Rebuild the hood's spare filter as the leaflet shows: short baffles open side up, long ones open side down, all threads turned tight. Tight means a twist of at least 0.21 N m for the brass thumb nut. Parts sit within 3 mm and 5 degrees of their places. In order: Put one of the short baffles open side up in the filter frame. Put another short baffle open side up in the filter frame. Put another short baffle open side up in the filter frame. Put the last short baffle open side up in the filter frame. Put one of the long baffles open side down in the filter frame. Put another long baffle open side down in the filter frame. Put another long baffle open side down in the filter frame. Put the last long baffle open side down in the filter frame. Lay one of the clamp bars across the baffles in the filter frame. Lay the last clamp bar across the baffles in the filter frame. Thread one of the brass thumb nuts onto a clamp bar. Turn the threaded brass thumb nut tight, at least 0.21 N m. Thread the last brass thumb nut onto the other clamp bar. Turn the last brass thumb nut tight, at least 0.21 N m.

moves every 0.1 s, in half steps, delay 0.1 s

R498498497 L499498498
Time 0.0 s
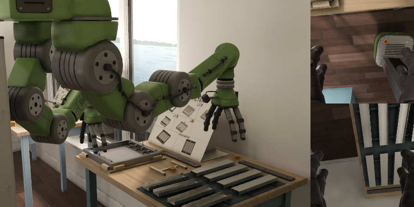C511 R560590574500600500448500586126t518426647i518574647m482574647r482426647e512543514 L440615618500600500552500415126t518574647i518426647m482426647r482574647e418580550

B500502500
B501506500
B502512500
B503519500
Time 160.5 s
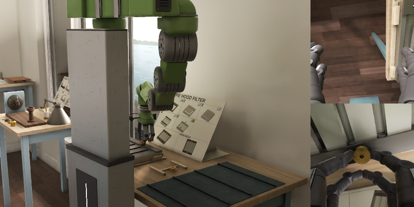C511 R489642719500600500480500598021t518481645i518518645m482506641r482495641e507577644 L430619756500600500549500413126t518574647i518426647m482426647r482574647e448578684

R505496488500570500500
R503496494500526500500
hold
hold
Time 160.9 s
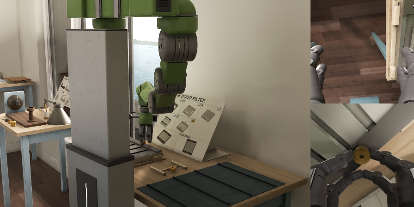C511 R489642718500600500512500599021t518481646i518518645m482506641r482495641e507578643 L430619756500600500549500413126t518574647i518426647m482426647r482574647e448578684

R504496500502492499500t500516494i500477490m500488494r500512494
R504496500502484499500t500505498i500492497m500496498r500504498
R504496503500478500500t500499500i500501500m500501500r500499500
R504498503500466500500i500501500m500501500r500499500
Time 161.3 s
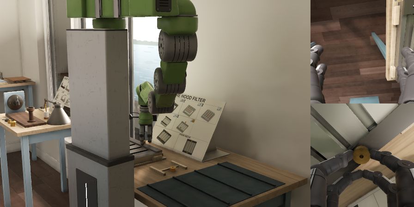C511 R489642719501600500502500600023t518479646i518519645m482507641r482494641e507578643 L430619756500600500549500413126t518574647i518426647m482426647r482574647e448578684

R502498508500434500500t500499500i500502500m500502500r500498500
R497498511500402500500t500499499i500502500m500502500r500498500
R493498513500388500500t500497499i500504500m500503500r500497500
R488498511500386500500m500503500r500497500
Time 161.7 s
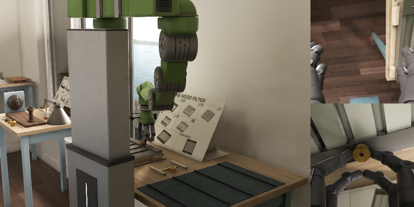C511 R489642721500600500442500581028t518477646i518522646m482509641r482492641e506574646 L431619756500600500549500413126t518574647i518426647m482426647r482574647e448578684

R486498508500388500500t500499500m500506501r500494501
R484498504500386500500t500500501m500510504r500489504
R484498500500386500500t500500501i500501501m500512504r500488504
R482496496500386500500t500499501i500501501m500510504r500490504
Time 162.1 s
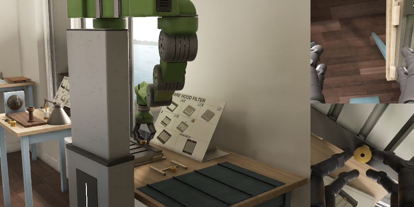C511 R485642723500600500401500510033t518476646i518524646m482518644r482482644e504571648 L430619756500600500549500413126t518574647i518426647m482426647r482574647e448578684

R483498494502386499500i500501501m500507502r500493502
R483500491500386500500
R486498487500386500500
R489498483500386500500
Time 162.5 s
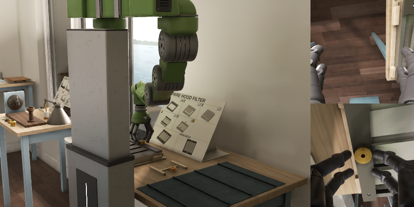C511 R482642722500600500427500432035t518475647i518525647m482524646r482476646e503571648 L430619756500600500549500413126t518574647i518426647m482426647r482574647e448578684

R491498480500386500500r500499500
R494498481500386500500
R498498480500386500500e501514486
R500498479500386500500e503516485
